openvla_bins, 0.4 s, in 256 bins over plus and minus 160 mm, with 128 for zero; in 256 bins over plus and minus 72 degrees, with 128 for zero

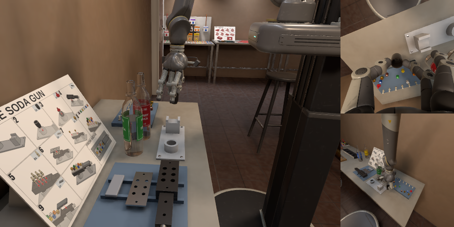R 20 -94 1014, -4 93 36, -42 31 -85, 28, tips 0 -28 175, 30 95 176, 0 24 177, -30 95 176. Base. Camera 451, 2 -92 -39

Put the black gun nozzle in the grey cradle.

144 149 71 128 126 128 22 128 128 128 128 128 128 128 128 128 128 128 128 128 128 128
